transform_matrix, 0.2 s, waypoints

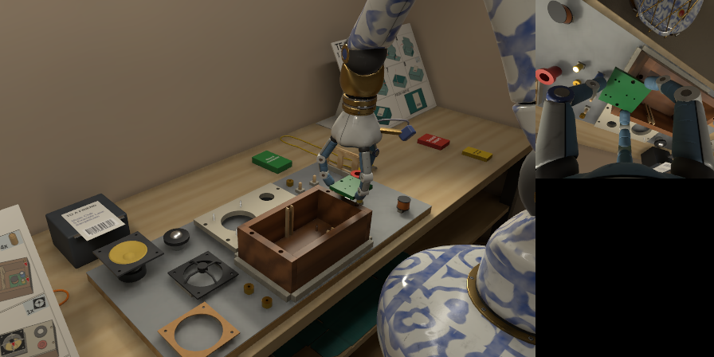R 433 -113 134, 0 0 -100, 0 100 0, 63, tips 0 -38 147, 34 20 147, -36 21 147. Base. Camera -30 545 584, 64 -60 -49, -68 -73 0
matrix: -1.000 0.000 -0.002 0.433 0.000 1.000 -0.002 -0.113 0.002 -0.002 -1.000 0.134; gripper: 0.063; thumb: 0.000 -0.038 0.147; index: 0.034 0.020 0.147; middle: -0.036 0.021 0.147
base: 0.000 0.000 0.000

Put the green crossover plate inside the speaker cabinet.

matrix: -1.000 -0.001 -0.002 0.442 -0.001 1.000 0.003 -0.097 0.002 0.003 -1.000 0.130; gripper: 0.048; thumb: 0.000 -0.036 0.146; index: 0.029 0.019 0.146; middle: -0.030 0.019 0.146
